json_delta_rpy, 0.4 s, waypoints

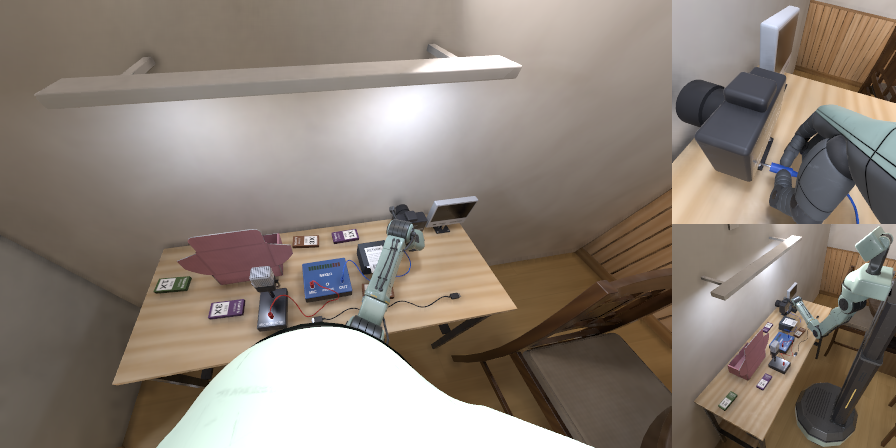R 598 -396 60, 39 12 -91, -8 -98 -17, 0, tips 22 41 129, 25 66 131, 8 54 76, -14 52 67. Base. Camera 106 -15 852, 63 -12 -77, -19 -98 0

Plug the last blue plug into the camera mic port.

{"arm": {"position": {"x": 9.2, "y": -0.1, "z": 0.4}, "rotation": {"roll": 0.1, "pitch": -0.1, "yaw": -0.4}, "thumb": {"thumb_x": 1.0, "thumb_y": 5.3, "thumb_z": -2.2}, "index": {"index_x": 0.9, "index_y": -5.1, "index_z": -2.4}, "middle": {"middle_x": 0.0, "middle_y": -0.1, "middle_z": 0.2}, "ring": {"ring_x": 0.0, "ring_y": 0.0, "ring_z": -0.1}}}
